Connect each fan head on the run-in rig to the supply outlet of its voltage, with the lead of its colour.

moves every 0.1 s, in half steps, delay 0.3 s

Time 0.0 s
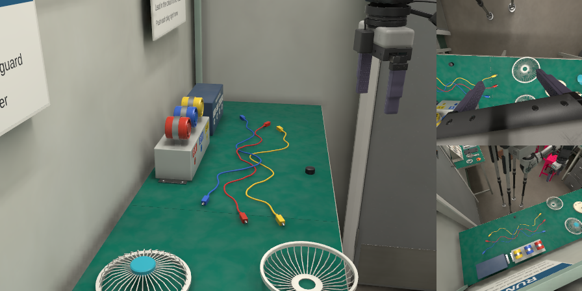C523 R568561443499600500511500401110e623532377

hold
B499498500
B498493500
B496486500
B493479500
B491473500
B490467499
B488463499
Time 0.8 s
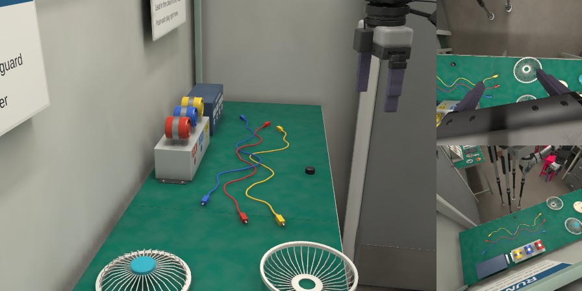C523 R568561447499600500511500401110e623532380

B487460499
B486458500
B487457500
B487458500
B487459499
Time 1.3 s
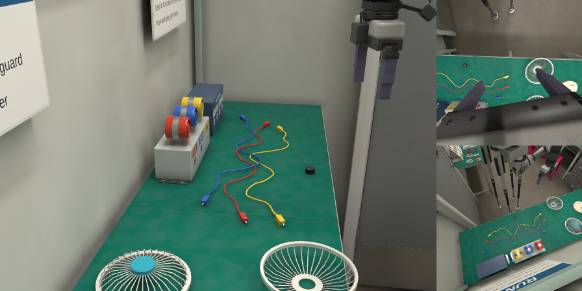C523 R572561466499600500510500401110e627532398

B488462499
B489467500
B491472500
B493478500
B495484500
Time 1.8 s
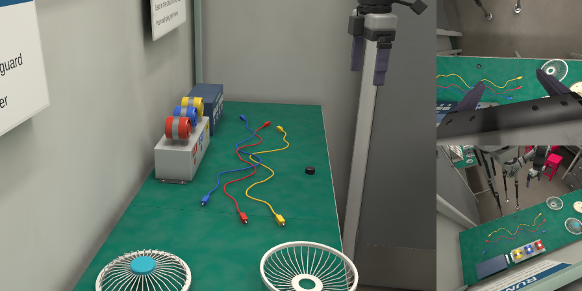C523 R577561488499600499510499401110e631532420

B497492500
hold
hold
hold
hold
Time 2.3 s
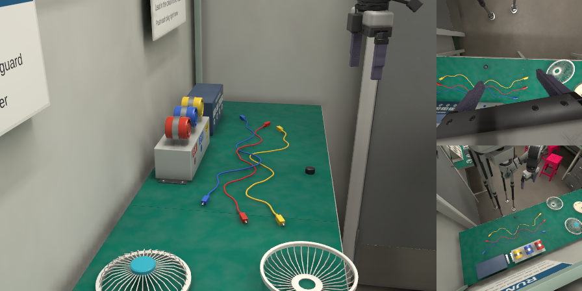C523 R579561497499600499510499401110e633532430

hold
hold
R482514502500500500460
R466526506500498500460
R449538509501486497460
R443542511500472496500
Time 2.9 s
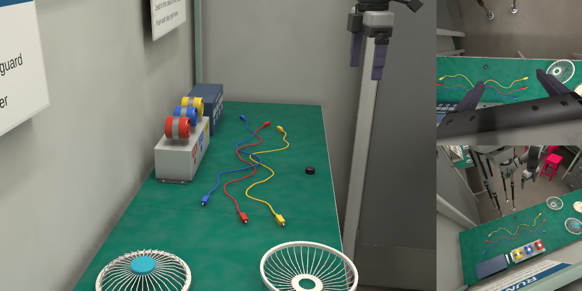C523 R579561496499600500510500401110e633532430

R444542512500456493460e449512514
R447540513502444492460e452514514
R451536513506436491460e456522509
R455530512506432491460e464522507
R459528510506430491500e473516506
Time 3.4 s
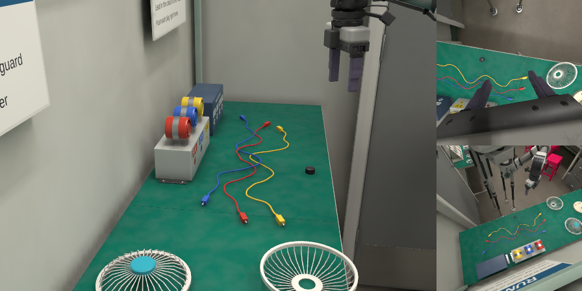C523 R567570498503600500528499404072e624533433

R459528510507430493500e476520504
R458528508510432494500e477530498
R458528508510432494500e485526495
R458528508511432495500e493514497
R458526508511430498500e492530491
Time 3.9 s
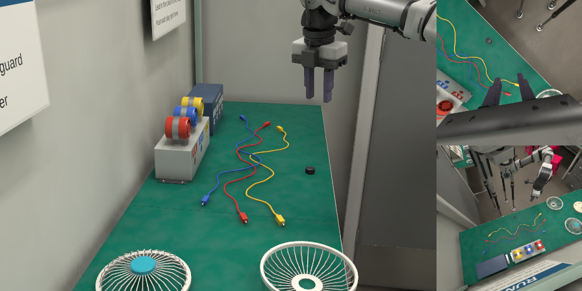C523 R555578501508599509577499437030e615538435

R457526507512430500500e495532489
R456528505512430500500e501520490
R457528504511432502500
R459528503511432502500
R459528503512432504500
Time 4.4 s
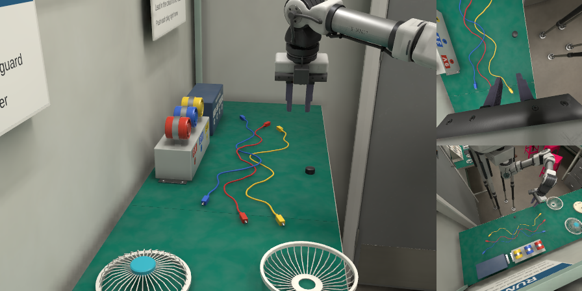C523 R544585503502597523600500493030e612545434

R459528503510430505500
R459528503509430506500e504508495
R459526503508430509500e501508497
R459528503508432509500e494512499
R460528500506432510500e491506504
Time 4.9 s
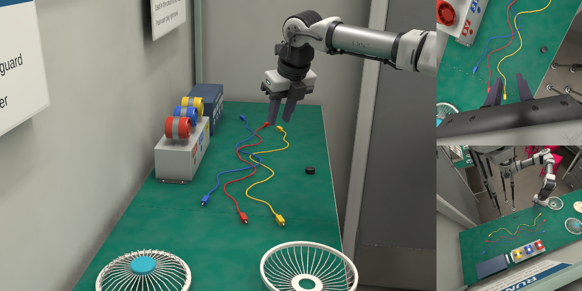C523 R532593504481594528582500557030e614545432

R462528501505430511500e485498510
R464528499505430511500e475506513
R462528501503430512500e466500522
R464530499500430512500e457498530
R464528499499432513500e446514535
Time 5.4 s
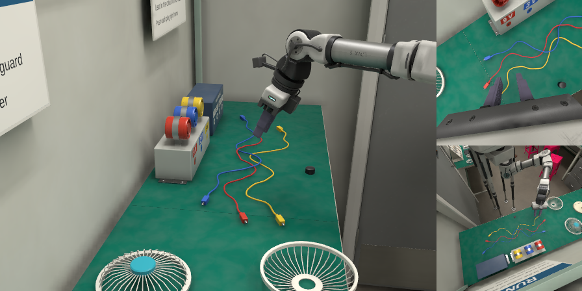C523 R522599504461590517541500591030e612547433

R464528499499430513500e441518541
R464530499498430511500
R466530498495430510500
R467530500493430512500
R467532500492432510500
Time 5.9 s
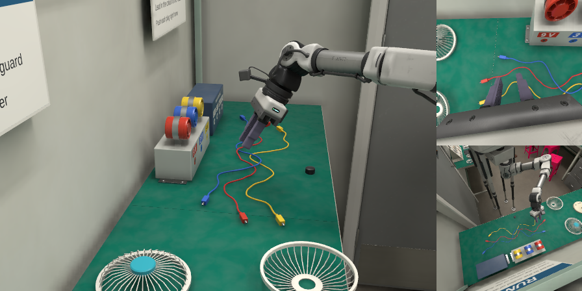C523 R513607504449585490481500598030e600549440

R462536501491434508500
R458540501491440508500
R456546502493454507500e448534579
R460548500495468503500e461530565
R467544497497484502500e477526541
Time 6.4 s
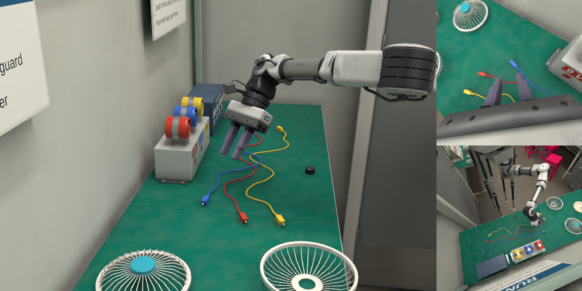C523 R504615504458580456428500570030e583552460

R477536498
R489522498
hold
R499500498
hold
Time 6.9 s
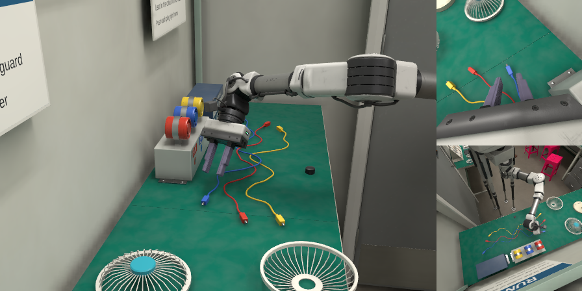C523 R494626504468576444413500549030e574560474

hold
hold
R494510487500490500500
R487522473500480500500
R484534465500472500500
R487538465500468500500
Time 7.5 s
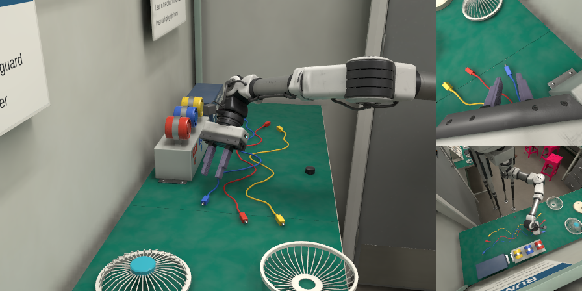C523 R494627504468576444413500550030e574561474

R491540475500476500500
R494542483500486500500
R496534491500494500500
R498526497500498500470
R499514498
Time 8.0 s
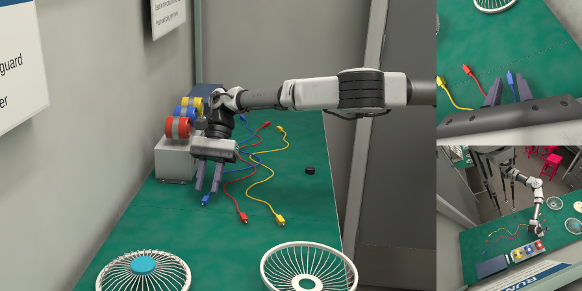C523 R491635496481577439404500529030e571568479

R500514500
hold
hold
hold
hold
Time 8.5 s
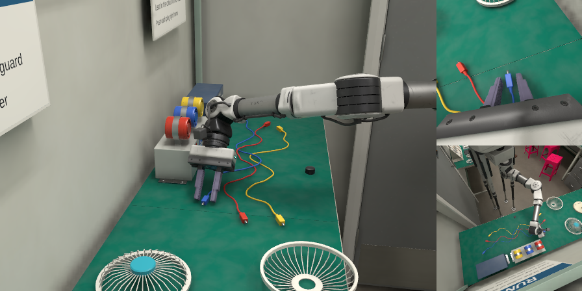C523 R490639495482576438404499527030e570571480

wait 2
R504490502501502497500
R505464508501506497500
R510440527502520499500
R516436547500536500500
R521450565500552500500
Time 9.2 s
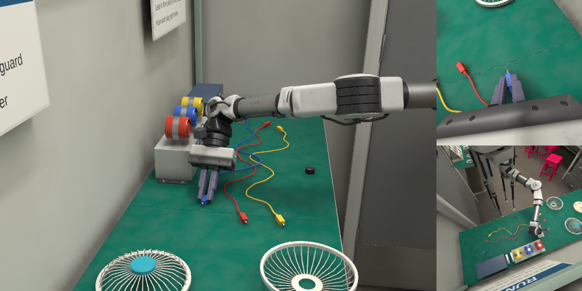C523 R490638496482577438404500528012e570571480

R521466577500562500500
R525480584502568499500
R527488587502570499500
R527494590502570499500
R525500591502568499500
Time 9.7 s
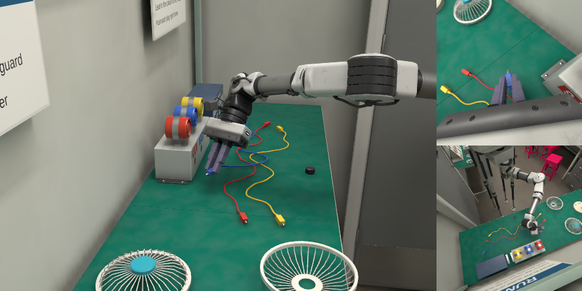C523 R495625511459576450423500563012e574559473

R525504591500568500500
R522504590500568500500
R519508588502566499500
R515512586502562499500e501506494
R505518578503548501500e494508509
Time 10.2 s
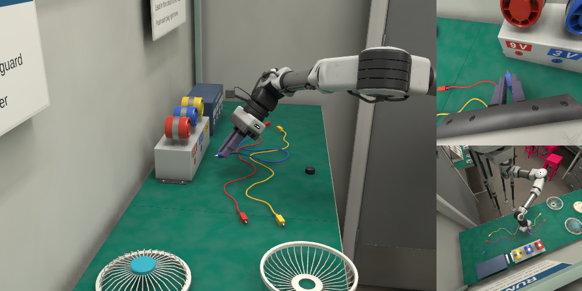C523 R501625533438576482473501596012e578555467

R494522568503534501500e485518521
R482524550500518500500
R473522529500508500500
R482514512
R492506503
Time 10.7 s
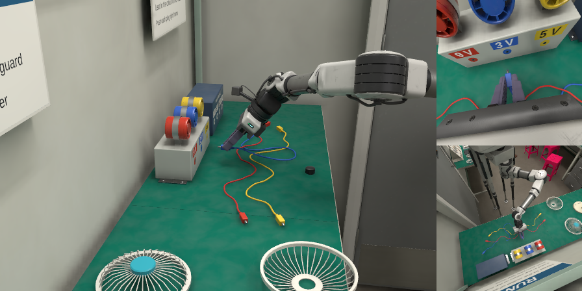C523 R503628553436576511516500599012e577557468

hold
hold
R491498497500496504500
R480496494501494509500
R472496494
R472498497
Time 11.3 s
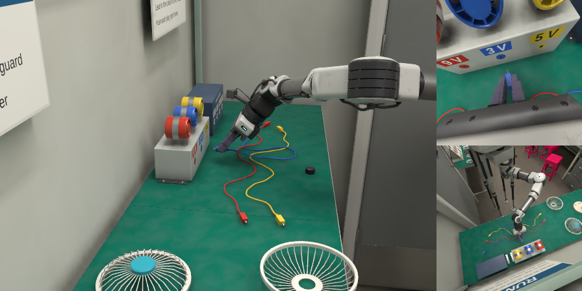C523 R499631556436576512518500598012e575560471

R476498499
R482500502
R482500502
R483500504
R482500502
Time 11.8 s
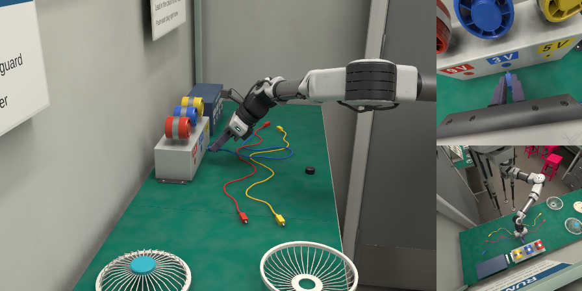C523 R493630555433574510515500599012e574561473

R481498503
R476500504
R472500504
R471500502
R464500504
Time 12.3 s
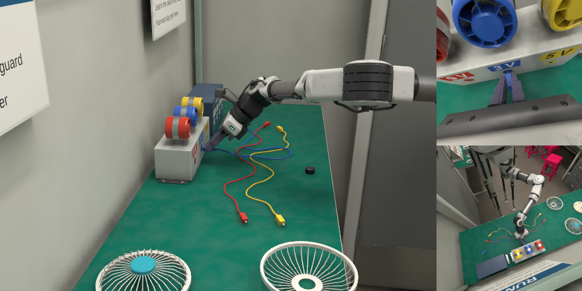C523 R490630556434574510515500599012e573562475

R463500505
hold
hold
R484500501
R500500500e505494490
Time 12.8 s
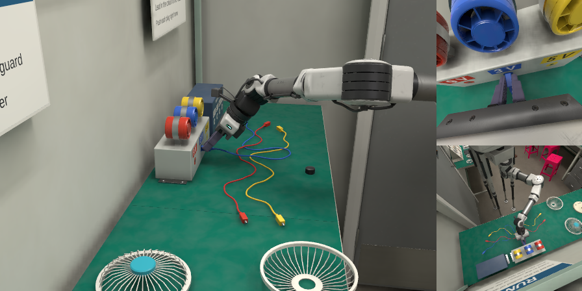C523 R489630556436576510516501599012e572563476

R504500500
hold
R503500501
hold
R503500501500500500518
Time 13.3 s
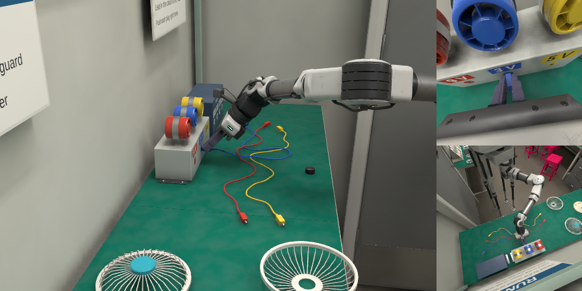C523 R489630556433574510515500599012e573562475

hold
hold
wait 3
R502498499
R511484495
R524466489500498500500
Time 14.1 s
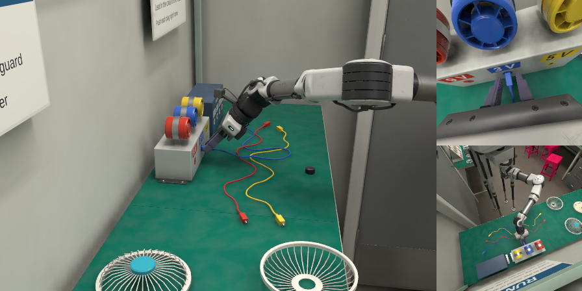C523 R490630556433574510515500599030e573562475

R536448479500490500500
R544438469500482500500
R548434460500468500500
R550436451499454498500
R549440450499442498500e507474503
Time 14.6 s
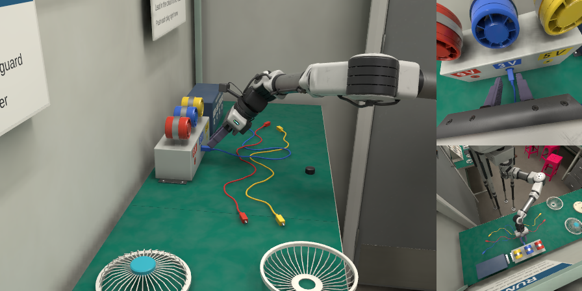C523 R494624553433574509513500599030e575558472

R545444445499436498500e501484509
R544450439499434498500
R543452434499434498500
R542456428499434498500
R538464423501434497500
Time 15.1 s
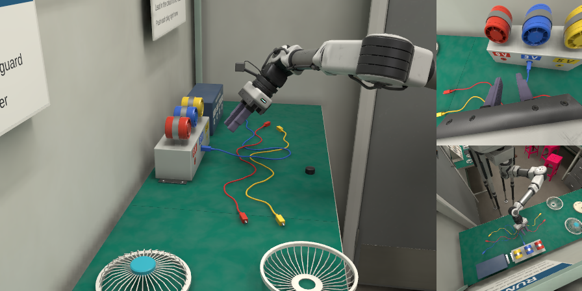C523 R506608541435574482473500596030e578549470

R532474417501434497500
R527486413499434498500
R518500410500434500500e507490496
R509514411500434500500
R498528416500436500500
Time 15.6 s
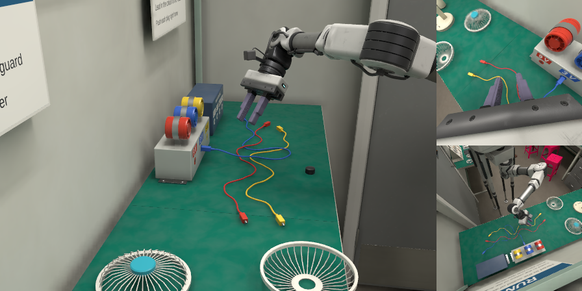C523 R517598523456576451425500566030e580543470

R491544423499436498500
R486554430499436498500e482534512
R482560438500438500500e482522524
R477562446501446502500e480524527
R475564454501456502500e479532526
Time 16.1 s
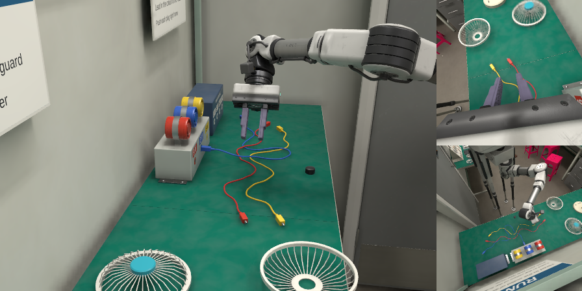C523 R518605499494576435400500509030e579548470

R475564461500470500500e482532524
R479560468500482500500e486532516
R485548476
R490538485501498502500
R495522492
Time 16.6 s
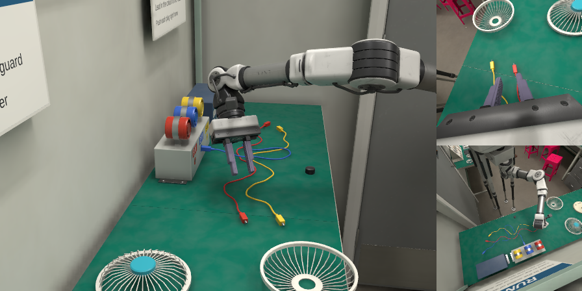C523 R513619488519576439404501471030e575554475

hold
hold
hold
R506508487500504500500
R510518472500506500500
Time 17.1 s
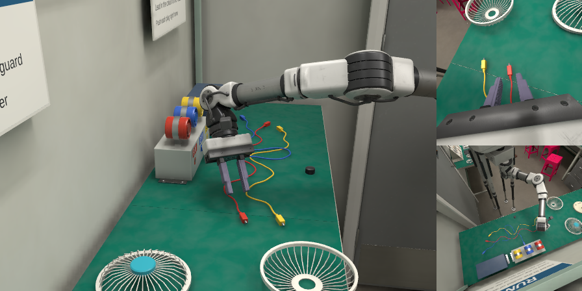C523 R510628484521577440406500467030e573559476

R514530462500510500500
R512536466500510500500
R508538476500508500500
R505536485
R503528493
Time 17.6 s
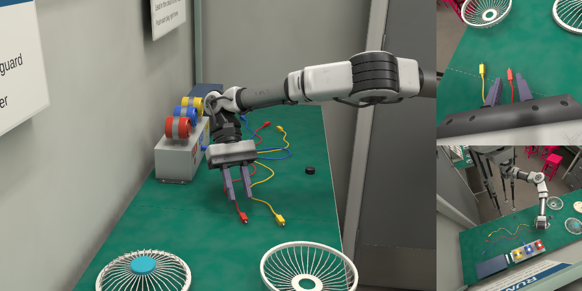C523 R512632478518577438404500472030e576559470

R501520497500500500470
R500512500
R500508500
hold
hold
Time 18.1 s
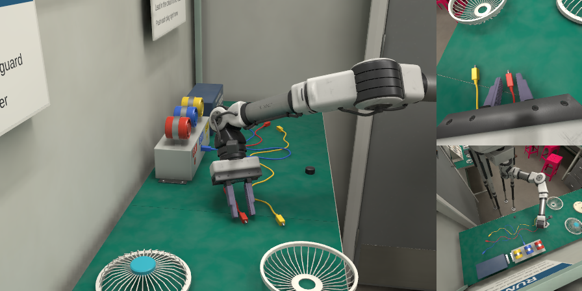C523 R513639476516577438403500474030e576561469

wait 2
R502480503501502497500
R501456509501508497500
R497440521500522500500
R493442533500536500500
R489454545500552500500
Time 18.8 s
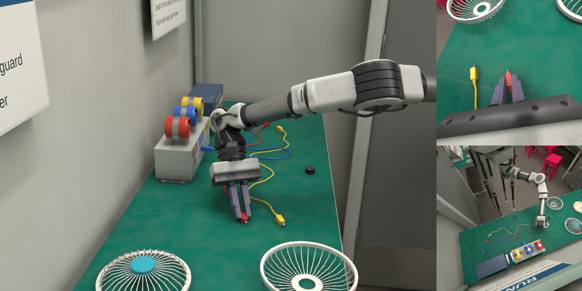C523 R513638476516577438403500475012e576561469

R487466554500562500500
R487478558500566500500
R487486561502568499500e515490476
R486492564502568499500e514506467
R486496566503568501500e514520462
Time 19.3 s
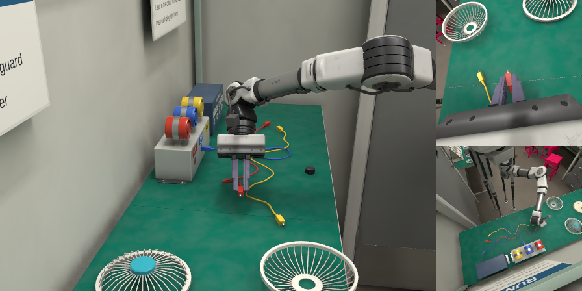C523 R511626485493576436401500510012e579549468

R484496567503568501500e514512470
R486500566502568499500e514506474
R485502565500568500500e515496479
R486504566501568502500
R483504566503568501500
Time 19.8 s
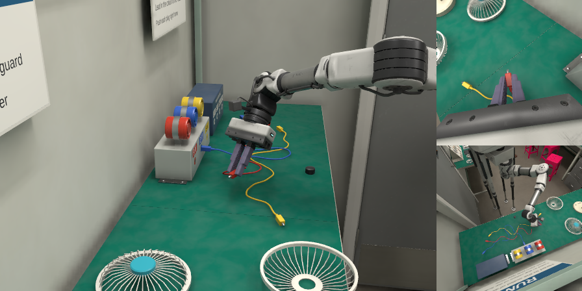C523 R507623501458577451424500565012e583550461

R482508564502568499500
R479510563502566499500
R477512560501562502500
R472516556501552502500
R467520548500538500500e484520513
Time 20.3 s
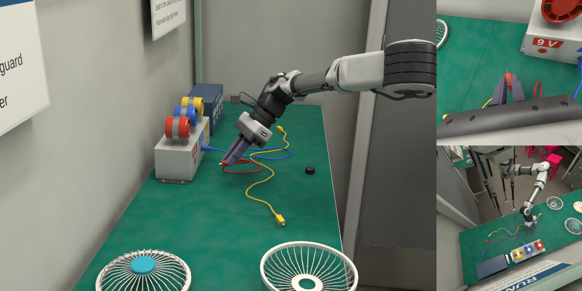C523 R503624518438577484475500597012e586550456

R465522534502520499500e481516519
R468520521500508500500
R481512507
R492504503
hold
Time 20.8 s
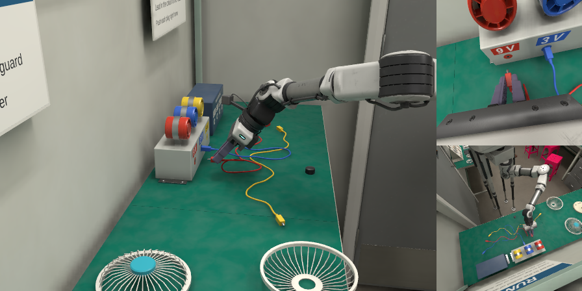C523 R496628531436577509514500599012e584555457

hold
R491504501502500503500
R483504504502500506500
R479504504502500506500
R481500503
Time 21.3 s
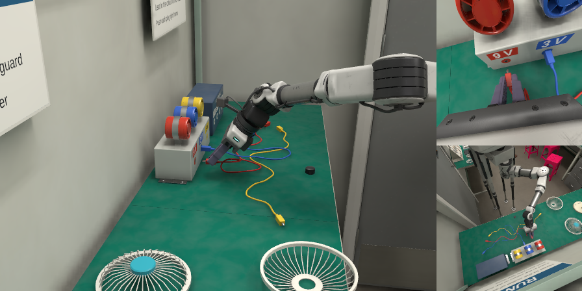C523 R492630532436576510515500599012e582557458

R482500502
R483500504
R482500502
R481500503
R473500503
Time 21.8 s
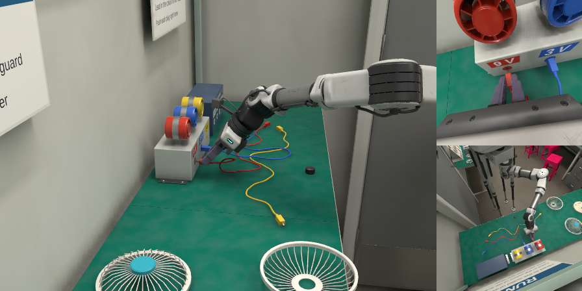C523 R488630533434574510515500599012e581559460

R472502504
R469502503
R464502504
R464502504
hold
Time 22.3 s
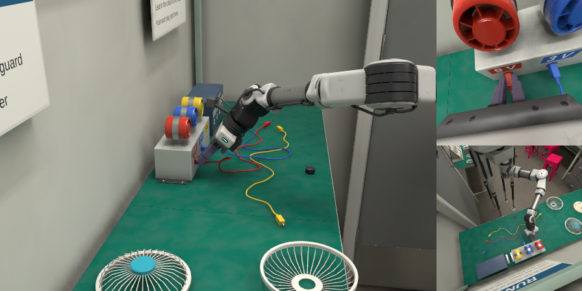C523 R486630533435576510515500599012e580560462

R464502504
hold
R467502504
R482502502
R500502500e505498492
R504502500e504494495
Re500498500
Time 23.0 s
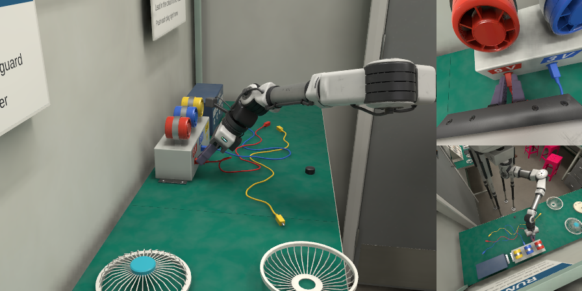C523 R486630533436576510515500599012e579560462

hold
hold
R503500501500500500518
hold
hold
hold
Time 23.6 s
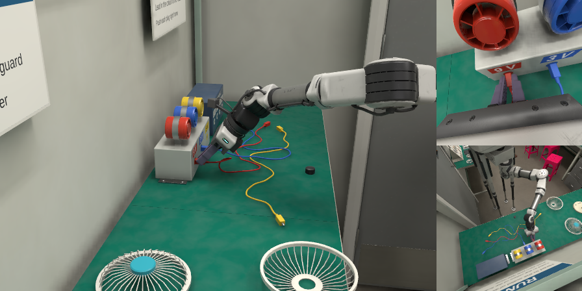C523 R486630533433574510515500599012e580559461

hold
hold
R502498499
R513484494
R526470488500496500500
R538462478500482500500
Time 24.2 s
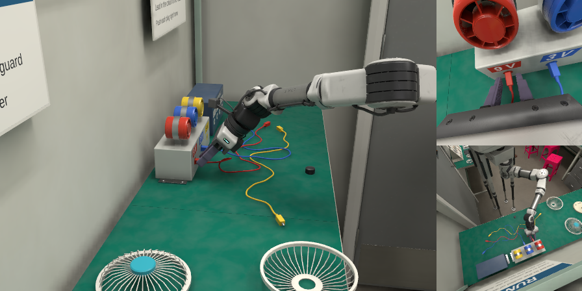C523 R486630533434574510515500599030e580559461

R546464468499468498500
R547470458499452498500
R547478451499440498500
R547484448499434498500e497474521
R546488446499432498500e492484522
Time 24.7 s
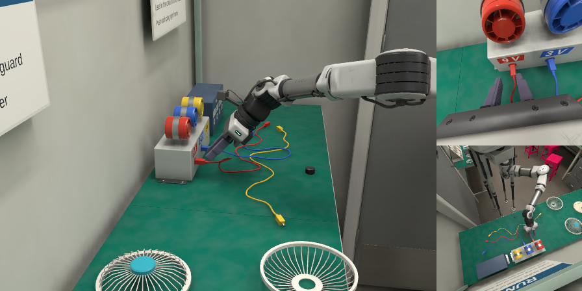C523 R493623529433574503504500600030e584553458

R545492445499430498500e488516510
R545496445499430498500e485524510
R544500443501430497500
R544500443500430500500
R546502442500430500500e493498514
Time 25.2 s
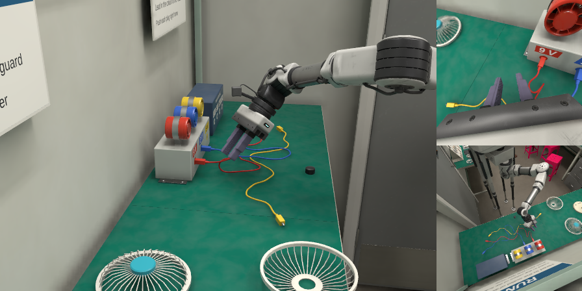C523 R505619516442575467450500587030e583550460

R546504442499430498500e495498510
R545502445499432498500e496504505
R546506446502432499500e500510496
R544508446502434499500e503504493
R544510446500438500500e507490493
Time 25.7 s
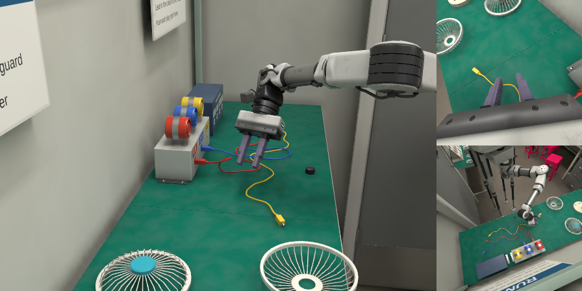C523 R517619501472576441409499542030e581551463

R540514448500452500500e511482491
R535520451500466500500e514490481
R527526461500482500500
R516528473500492500500
R507518486
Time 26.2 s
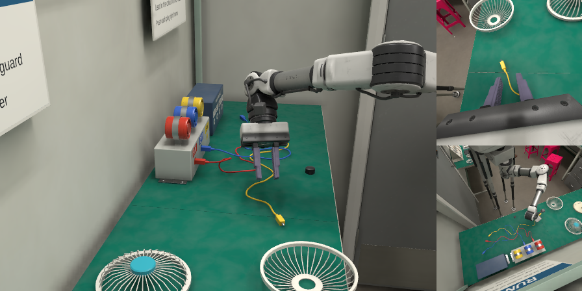C523 R528622488506577436401499489030e582551461

R502508496
hold
hold
R502510484501498497500
R505522471501496497500
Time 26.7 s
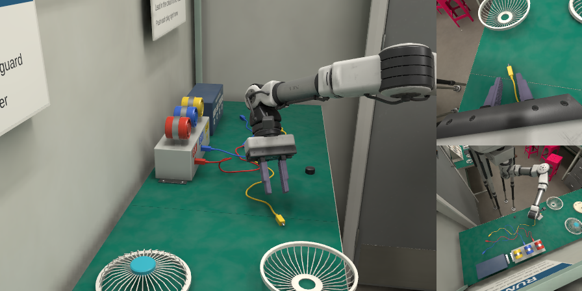C523 R532627482512577437402499481030e584552457

R507534462500494500500
R504538466500494500500
R503540475500494500500
R502538484
R502530492
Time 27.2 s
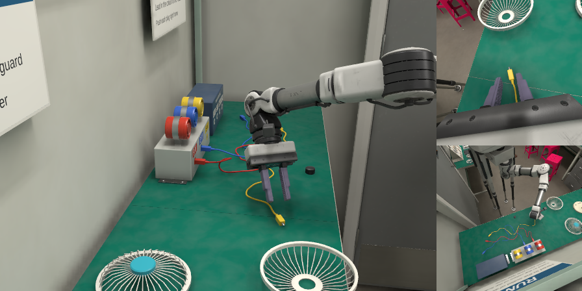C523 R533631477514577437402500478030e585554455

R501522497500500500470
R500512500
R499506503
hold
hold
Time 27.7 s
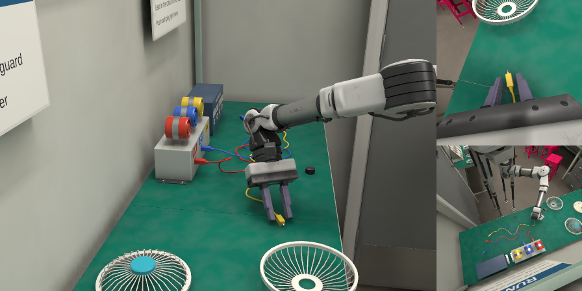C523 R533639473516577438403500475030e585558454

hold
hold
hold
R503480508
R500456519501502497500
R490438544500512500500
